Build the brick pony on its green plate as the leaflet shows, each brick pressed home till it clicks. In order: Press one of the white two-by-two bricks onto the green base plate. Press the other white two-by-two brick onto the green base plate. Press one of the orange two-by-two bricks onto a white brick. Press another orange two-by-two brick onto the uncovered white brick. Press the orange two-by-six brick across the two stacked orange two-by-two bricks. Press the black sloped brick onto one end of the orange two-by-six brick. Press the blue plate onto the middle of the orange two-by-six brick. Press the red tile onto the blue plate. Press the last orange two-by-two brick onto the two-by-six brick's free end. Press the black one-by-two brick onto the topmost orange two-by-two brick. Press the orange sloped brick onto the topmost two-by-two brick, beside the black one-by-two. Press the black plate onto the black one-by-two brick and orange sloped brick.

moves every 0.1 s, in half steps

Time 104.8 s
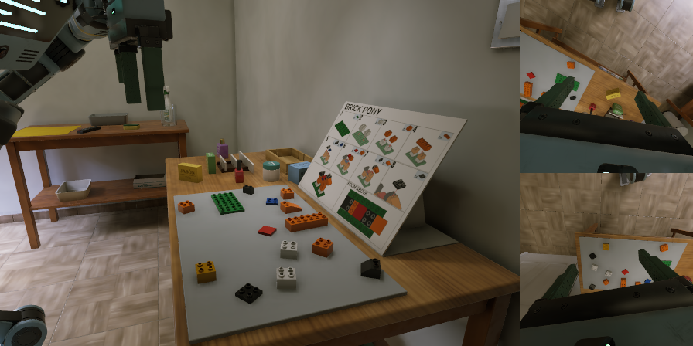C517 R462512365501600500445501583110e423480303 L418507464500600500445500584110e357484502

hold
B502499505
B508496519
B515491537
B522488552
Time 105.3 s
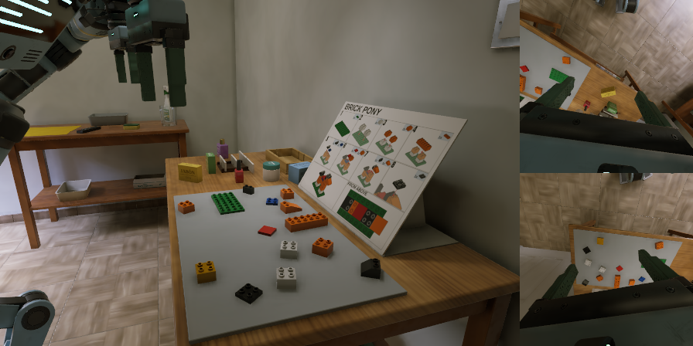C517 R468512376501600500439501579110e431480309 L417507471500600500439500579110e355484503

B526487560
B527486562
B525487558
B520490548
B513493533
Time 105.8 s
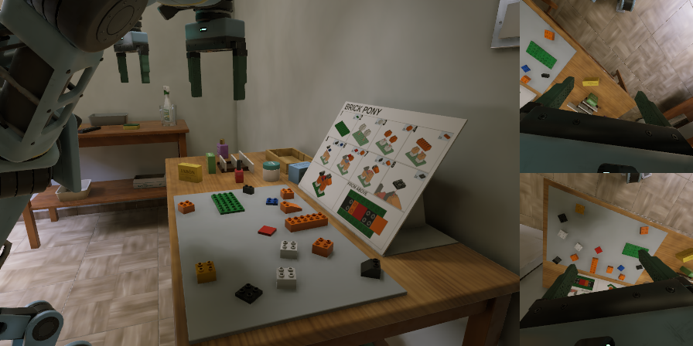C517 R483512408501600500424500565110e461480336 L413508491500600500424500565110e344484510

B506497515
hold
hold
hold
hold
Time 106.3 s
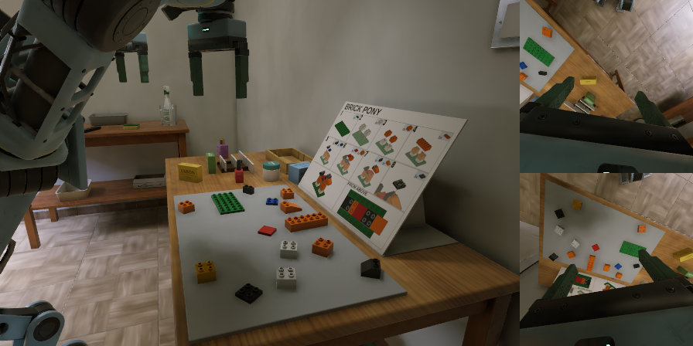C517 R483512410501600500423501564110e464480339 L412507492500600500423500564110e343484510

hold
hold
hold
R518512488500494500460
R535528477499490503460
R545554471499486503460
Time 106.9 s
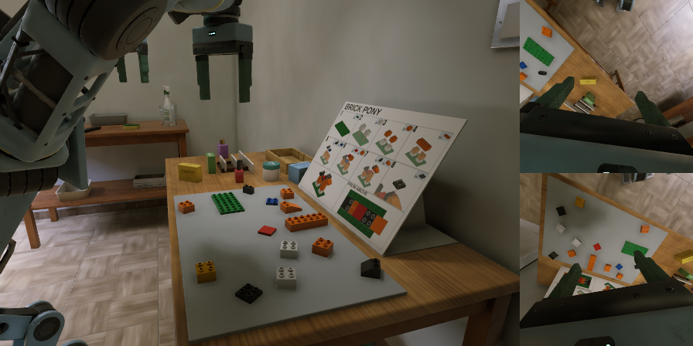C517 R487515408500600500421500561087e466483338 L412507492500600500423500564110e343484510

R547572470500482500460
R544586469500478500471
R543594470500478500500
R542598473500478500500
R540596474499478498500
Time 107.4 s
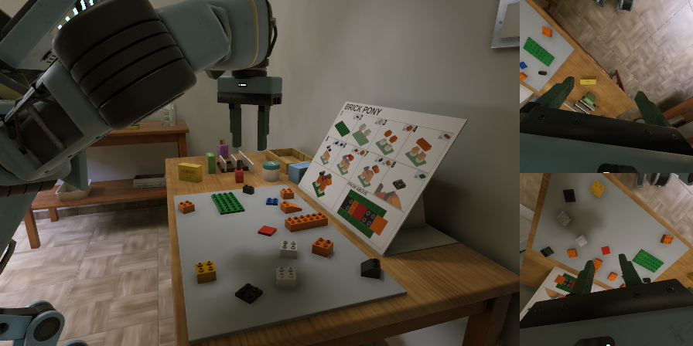C517 R499538400499600500410499544044e473501330 L412507492500600500423500564110e343484510

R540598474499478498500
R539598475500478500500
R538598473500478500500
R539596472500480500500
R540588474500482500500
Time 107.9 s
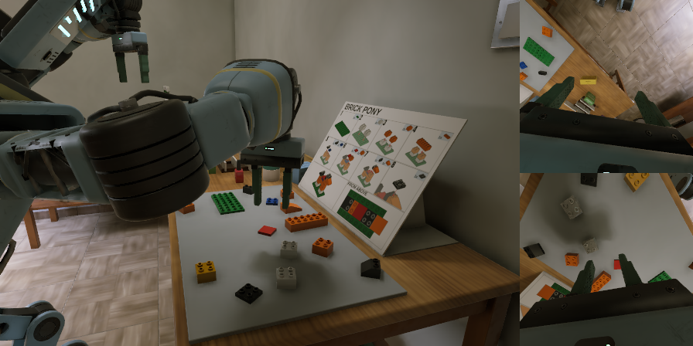C517 R510564393499600500403499525044e477522325 L412507492500600500423500564110e343484510

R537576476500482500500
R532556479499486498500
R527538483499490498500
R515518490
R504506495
